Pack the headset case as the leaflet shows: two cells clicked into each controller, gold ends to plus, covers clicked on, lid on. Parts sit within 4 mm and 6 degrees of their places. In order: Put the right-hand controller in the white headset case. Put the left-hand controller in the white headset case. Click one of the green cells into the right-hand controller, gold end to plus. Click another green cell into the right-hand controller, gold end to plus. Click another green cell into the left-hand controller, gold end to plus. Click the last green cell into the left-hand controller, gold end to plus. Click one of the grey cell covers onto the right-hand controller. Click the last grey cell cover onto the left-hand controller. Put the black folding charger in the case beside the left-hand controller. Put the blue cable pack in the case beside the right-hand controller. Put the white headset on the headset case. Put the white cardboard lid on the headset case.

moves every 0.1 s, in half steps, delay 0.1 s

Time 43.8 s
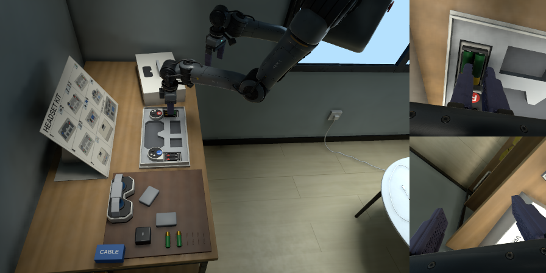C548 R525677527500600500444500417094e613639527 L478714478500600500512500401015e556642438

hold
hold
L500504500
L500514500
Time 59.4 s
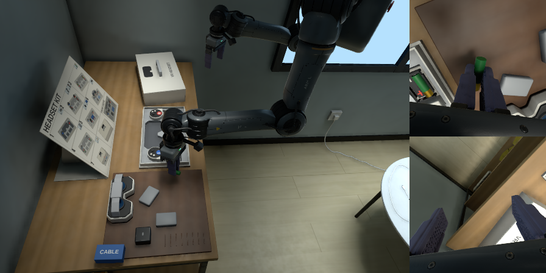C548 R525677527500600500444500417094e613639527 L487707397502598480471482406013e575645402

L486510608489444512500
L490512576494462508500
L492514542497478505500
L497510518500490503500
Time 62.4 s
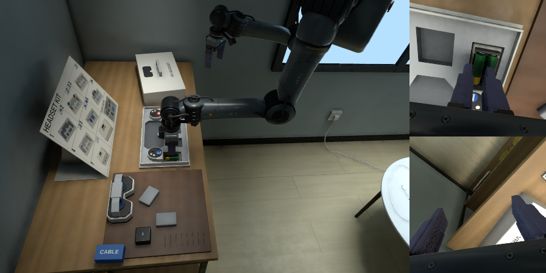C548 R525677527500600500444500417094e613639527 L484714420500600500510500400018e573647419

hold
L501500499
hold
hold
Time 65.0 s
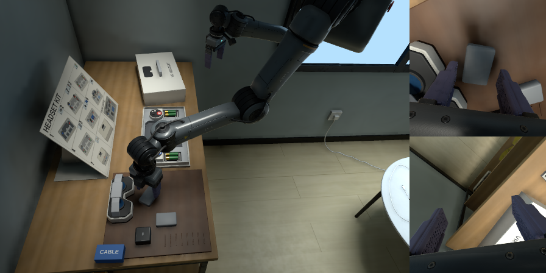C548 R525677527500600500444500417094e613639527 L467712372500600500590500457058e546640409

hold
hold
hold
L500516500
L500532500
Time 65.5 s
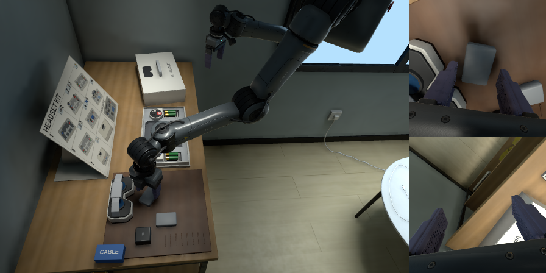C548 R525677527500600500444500417094e613639527 L468713371500600500590500457058e546640410

L500534500
L500528500500498500460
L500516500501500501460
L500504500501502501460
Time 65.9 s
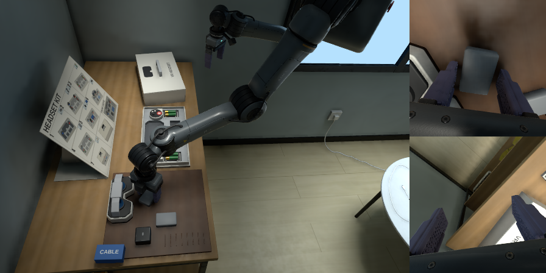C548 R525677527500600500444500417094e613639527 L468720371500600500590500457058e544639410

L500500500500502500500
L500500500499500499460
L500500500500500500460
L500500500500500500490
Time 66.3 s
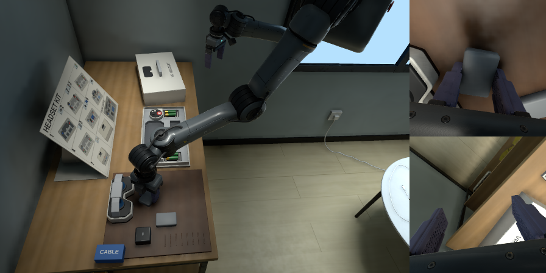C548 R525677527500600500444500417094e613639527 L468720371500600500590500456044e544639410

L500500500500500500490
L500500500500500500490
hold
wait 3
L501484501
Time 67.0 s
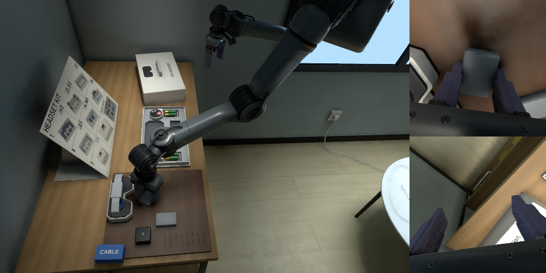C548 R525677527500600500444500417094e613639527 L468720371500600500590500456044e544639410

L501466507500502500500
L502450533500510500500
L506440564500518500500
L510454598500524500500
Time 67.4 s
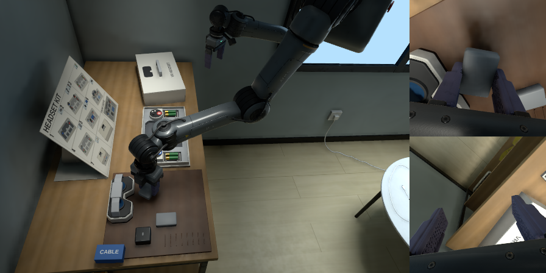C548 R525677527500600500444500417094e613639527 L468709379499600500587500450044e551642412

L511474618501530499500
L512490628501534499500
L512496631500536500500
L512500631500534500500
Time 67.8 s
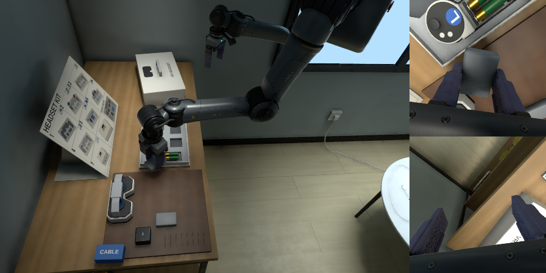C548 R525677527500600500444500417094e613639527 L471706406500600499571500430044e560645417

L511500630501534499500
L511500630501534499500
L512500628501534499500
L512502628501534499500
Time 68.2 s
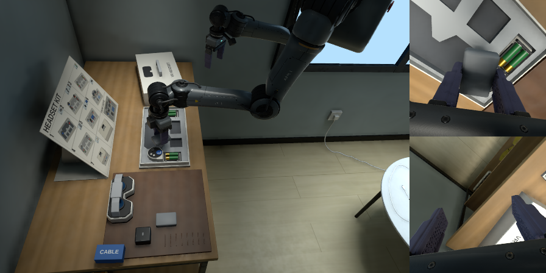C548 R525677527500600500444500417094e613639527 L474706435500600499551499414044e562645422

L511500630501534501500
L511500630501534501500
L512504625500534500500
L510506614501530499500
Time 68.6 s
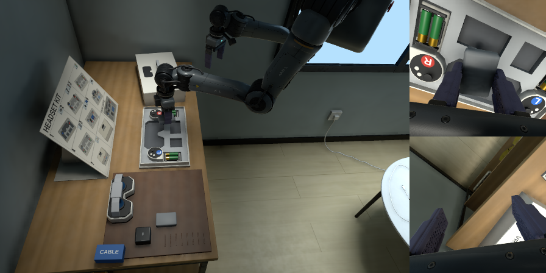C548 R525677527500600500444500417094e613639527 L476706464500600499526499403044e558644429

L508508597503526500500
L505512565501518501500
L504514534500508500500
L502510514500504500500
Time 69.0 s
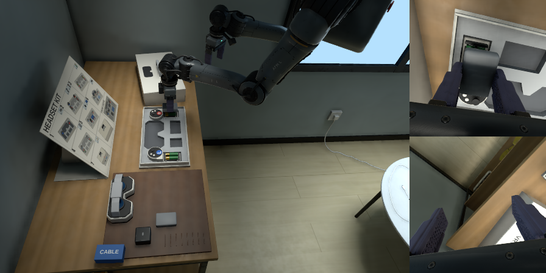C548 R525677527500600500444500417094e613639527 L477709480500600500512500401044e555642436

L500504506
L500502500
hold
hold
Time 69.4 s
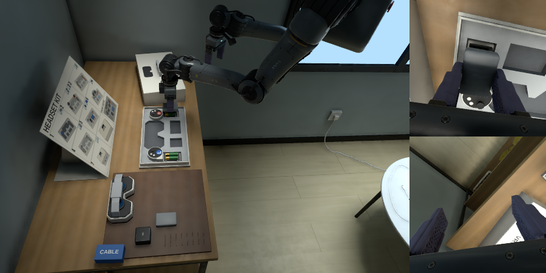C548 R525677527500600500444500417094e613639527 L478710480500600500512500401044e555642437

hold
L500512500
L500524500500498500500
L501522501
L500516500
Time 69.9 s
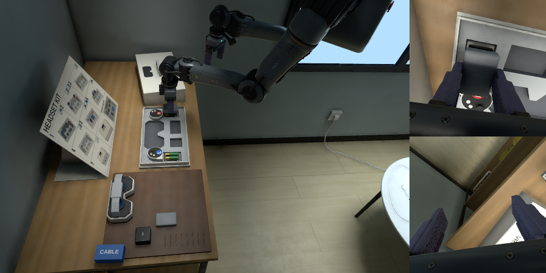C548 R525677527500600500444500417094e613639527 L478713480500600500512500401044e555641438

L499512499
L499510499
L499508501
L500508500
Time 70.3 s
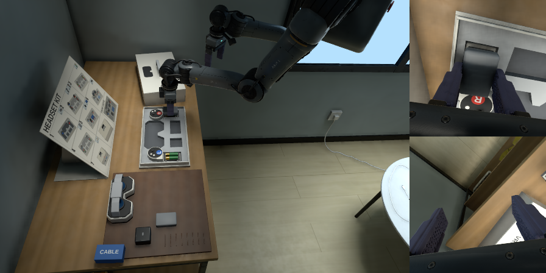C548 R525677527500600500444500417094e613639527 L477716480500600500512500401044e554641438

hold
L500502500
hold
hold
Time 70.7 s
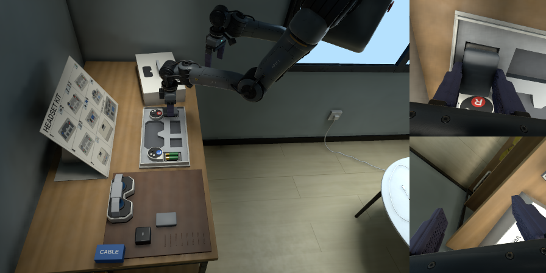C548 R525677527500600500444500417094e613639527 L477717480500600500512500401044e554641438

L500508500
L500518500
L500522500
L500524500
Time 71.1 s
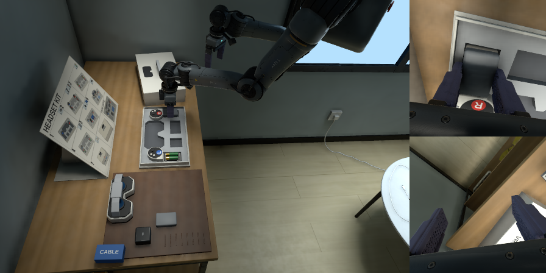C548 R525677527500600500444500417094e613639527 L477718480500600500512500401044e554641439

L500524500
hold
L501514499
L501506499
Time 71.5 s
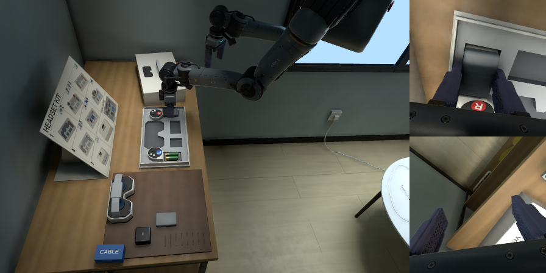C548 R525678527500600500444500417094e613639527 L477719480500600500512500401044e554641439

L500498500
L500492500
L500490500
hold
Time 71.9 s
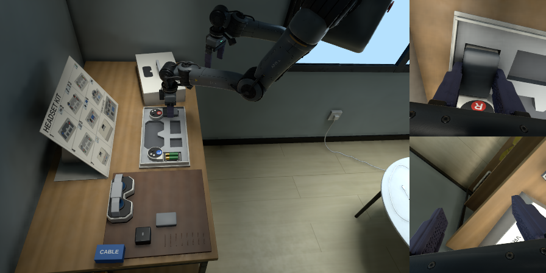C548 R525677527500600500444500417094e613639527 L477718480500600500512500401044e554641439

hold
L500500500
hold
L500504500
L499508499500500500510
L499504499500500500504
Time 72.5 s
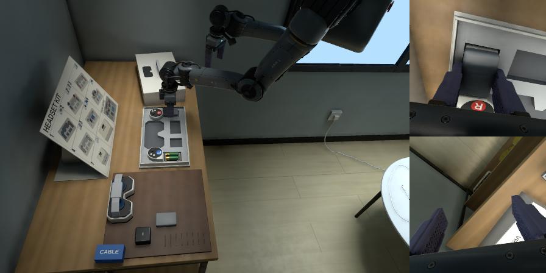C548 R525677527500600500444500417094e613639527 L478718480500600500512500401044e554641439

hold
hold
hold
hold
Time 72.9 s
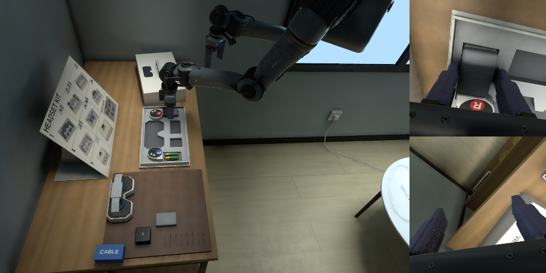C548 R525677527500600500444500417094e613639527 L477719480500600500512500401049e554641439

hold
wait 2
L501484501
L500466494
L502462463
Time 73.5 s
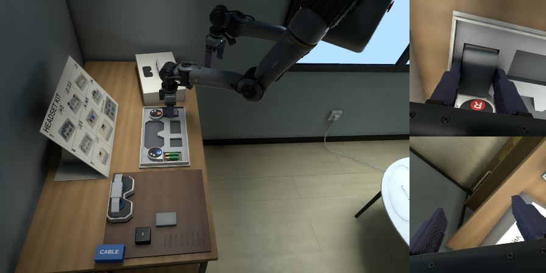C548 R525677527500600500444500417094e613639527 L477716480500600500512500401048e555641438

L503466428
L505476394
L506488374500502500510
L508496364
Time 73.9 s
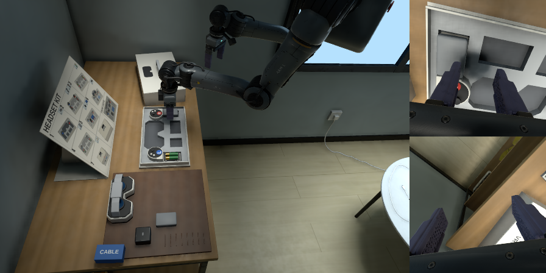C548 R525677527500600500444500417094e613639527 L478709462500600500512500401048e563645427

L508500364
L508502364
L507500366
L507500366
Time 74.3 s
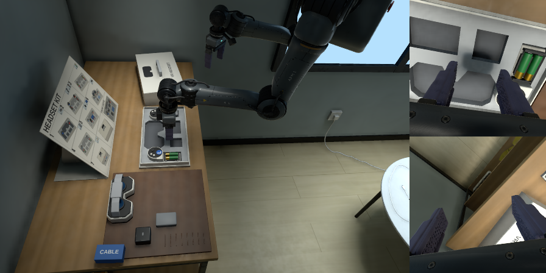C548 R525677527500600500444500417094e613639527 L480709432500600500512500401058e570647420

L508500367
L508502367
L508500367
L507500366
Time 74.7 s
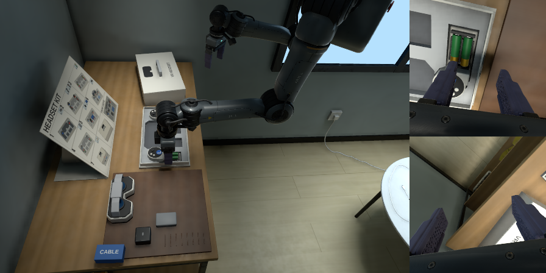C548 R525677527500600500444500417094e613639527 L482709402500600500511500401058e570647417

L507500366
L507500366
L508502367
L506506377500502500500
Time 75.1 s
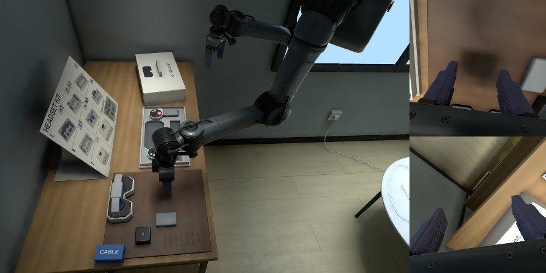C548 R525677527500600500444500417094e613639527 L484709371500600500511500401058e563645410

L506508396
L504512427
L502514460
L501510483
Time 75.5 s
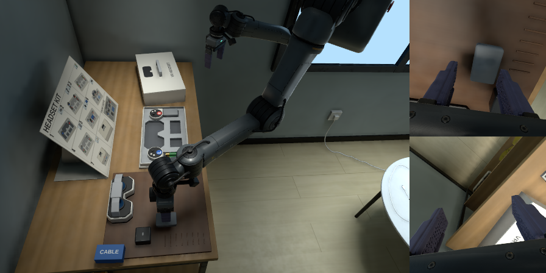C548 R525677527500600500444500417094e613639527 L485712351500600501511501401058e558643402

L500506494
hold
hold
hold
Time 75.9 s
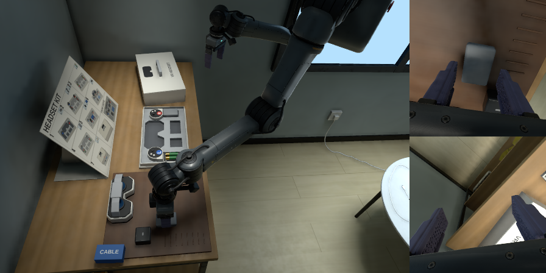C548 R525677527500600500444500417094e613639527 L485713350500600500511500401058e557642402

L501516501500498500500
L500532500
L500534500
L500526500500500500460
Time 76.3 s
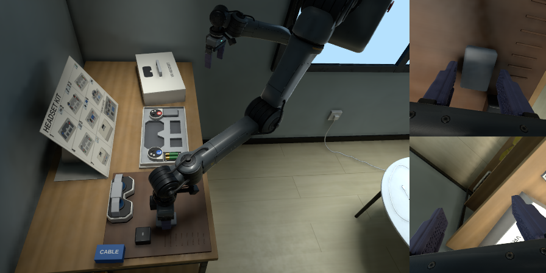C548 R525677527500600500444500417094e613639527 L485718350500600500511500401058e557642401

L500516500500500500460
L499506501499502501460
hold
hold
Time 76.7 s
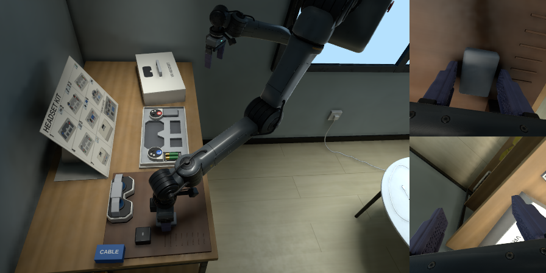C548 R525677527500600500444500417094e613639527 L485720350500600500510500401047e556642400

L501500499500500500460
L501500499500500500490
L500500500501500499490
L500500500501500499490
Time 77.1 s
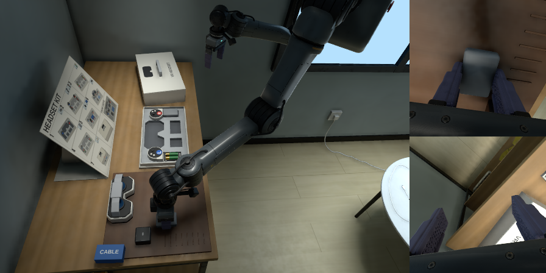C548 R525677527500600500444500417094e613639527 L485720350500600500510500401044e556642400

L500500500500500500500
hold
hold
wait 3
L499482501
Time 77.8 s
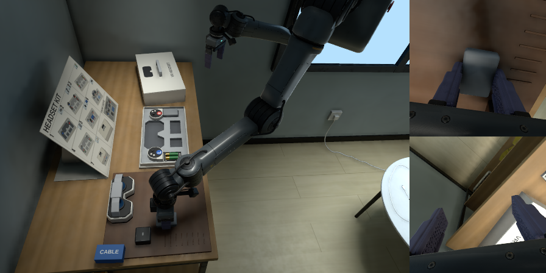C548 R525677527500600500444500417094e613639527 L485720350500600500510500401044e556642400

L499464508
L499448535
L500442567
L500456599
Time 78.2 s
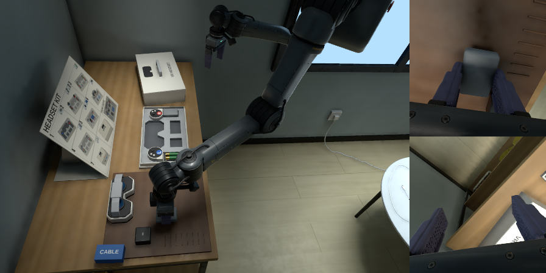C548 R525677527500600500444500417094e613639527 L485711355500600500510500401044e561644406

L498474622
L499490632
L499498635500502500500
L499502632
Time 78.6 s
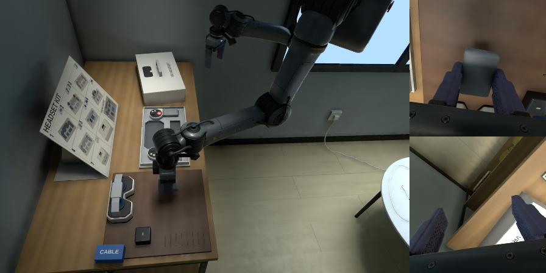C548 R525677527500600500444500417094e613639527 L485706382500600500510500401044e570647415

L499504629
L497506617
L498510600
L499514568
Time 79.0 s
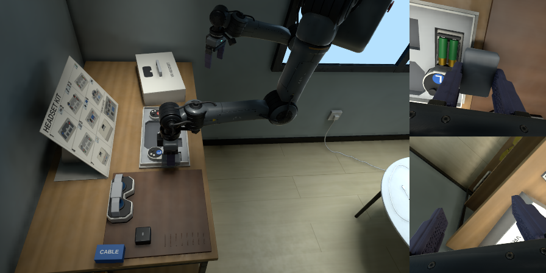C548 R525677527500600500444500417094e613639527 L484707410500600499510499400044e575647418

L501514537501502499500
L500510516
hold
L499502501
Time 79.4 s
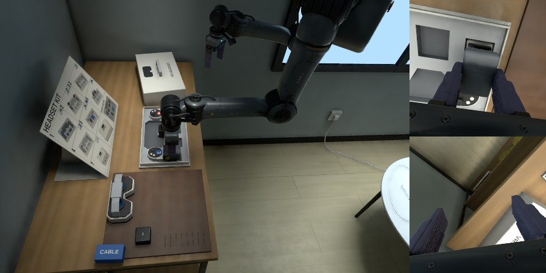C548 R525677527500600500444500417094e613639527 L484709417500600500509500400044e574647419

hold
hold
hold
L501512499
L503524500
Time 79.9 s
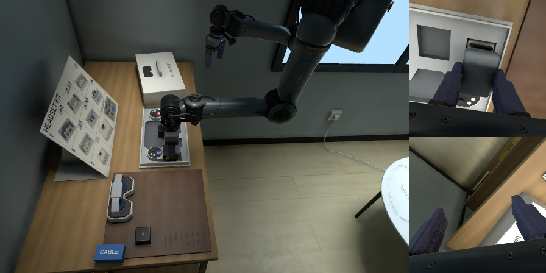C548 R525677527500600500444500417094e613639527 L484710417500600500509500400044e574647419

L501524501
L500516500
L499510499
L497508500
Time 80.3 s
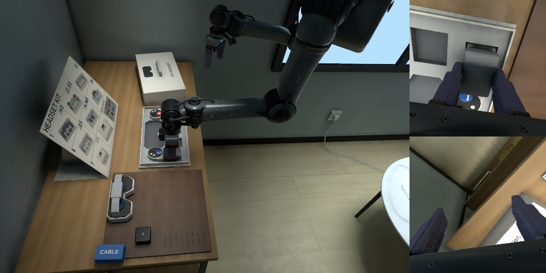C548 R525677527500600500444500417094e613639527 L484715417500600500509500400044e574647419

L499508501
L500508500
L500506500
hold
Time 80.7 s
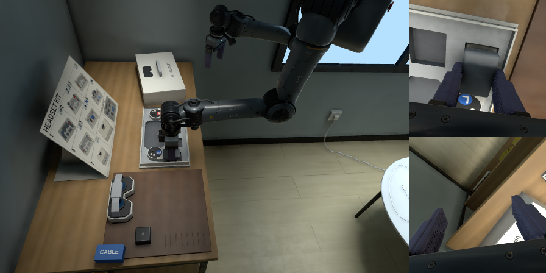C548 R525677527500600500444500417094e613639527 L484716417500600500509500400044e573647419

hold
L500508500
L500518500
L500522500
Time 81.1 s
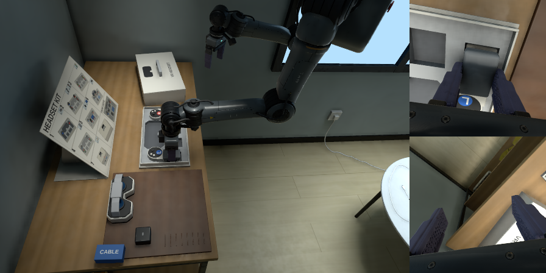C548 R525677527500600500444500417094e613639527 L484718417500600500509500400044e573647420

L500524500
hold
hold
L503516500
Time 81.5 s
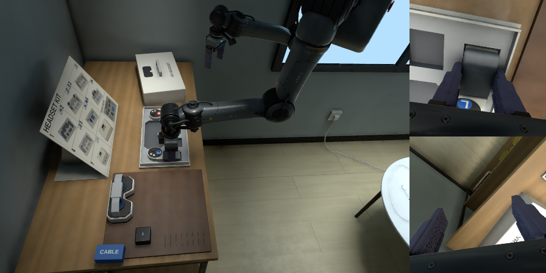C548 R525678527500600500444500417094e613639527 L484719417501600500509500400044e573647420

L503508500
L503500500
L501494501
L500492500
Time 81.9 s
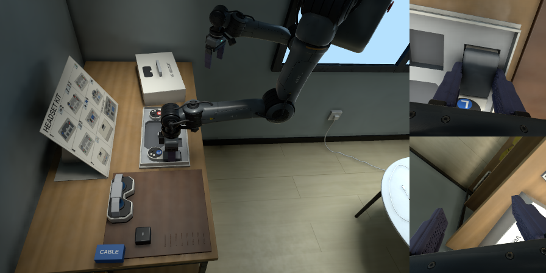C548 R525677527500600500444500417094e613639527 L484718417500600500509500400044e573647420

hold
hold
hold
L500502500
L499504501500500500510
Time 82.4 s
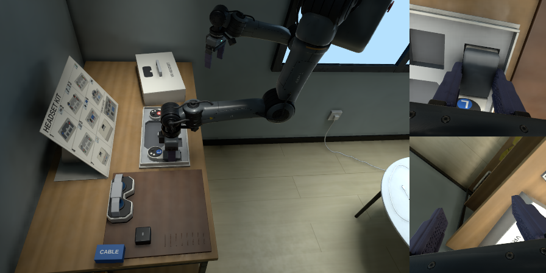C548 R525677527500600500444500417094e613639527 L484718417500600500509500400044e573647419

L499504501500500500504
hold
hold
hold
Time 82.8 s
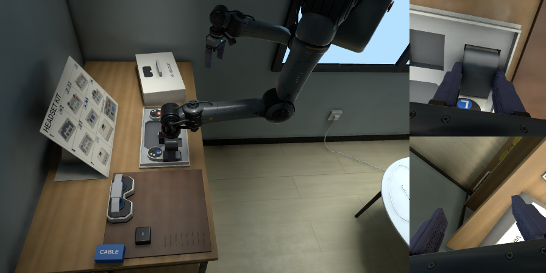C548 R525677527500600500444500417094e613639527 L484718417500600500509500400048e573647420

hold
hold
R514500506500504500500 L500480500
R530500516500510500500 L500458500
R556502530500518500500 L503430500
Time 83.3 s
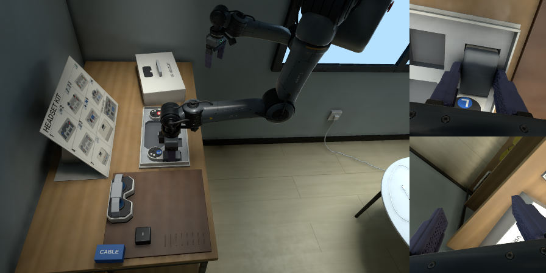C548 R527677528500600500442500419094e616641528 L484715417500600500509500400048e574647419

R581502543500526500500 L503410500500500500500
R599504551500532500500 L501424501
R607502555499536499500 L500450500
R609502556499536499500 L500476500
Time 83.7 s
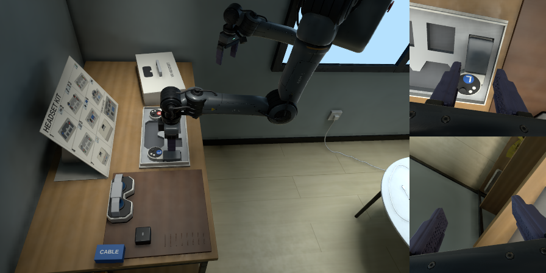C548 R546678538499600500426499433094e635645534 L484699418500600500509500400048e575647418

R607502557501536499500 L500492500
R610502558501536499500
R610502558500536500500
R609504556499536499500
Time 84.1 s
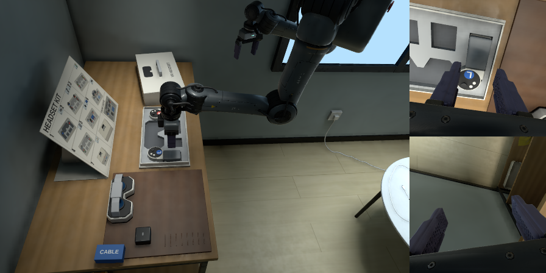C548 R570678551499600500410499456094e658645537 L484697418500600500509500400048e574647418

R606504556500536497500
R600502553501534499500e577484493
R589502546501530499500e566484487
R565502534501520499500e542488487
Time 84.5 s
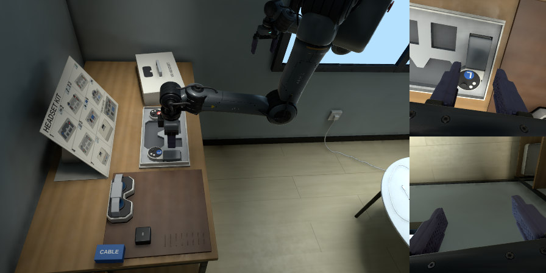C548 R593678562499600500402499481094e675642534 L484697418500600500509500400048e574647418

R537502521500512500500e522492491 L499500499
R516502509499506499500e509496498
hold
R499500501501500499500
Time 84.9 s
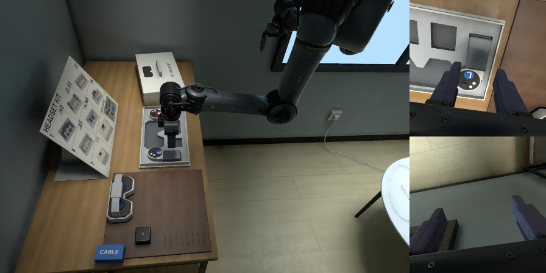C548 R601678566500600499401500490094e678641532 L484697418500600500509500400048e574647418

R499500501
hold
B500500501
B504503508
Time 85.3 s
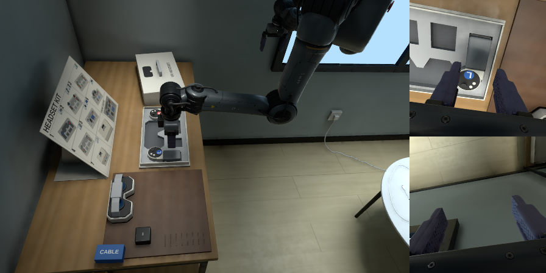C548 R601678567500600500401500490094e678641533 L484697417500600500509500400048e575647418

B511509520
B518515535
B525521547
B530525558
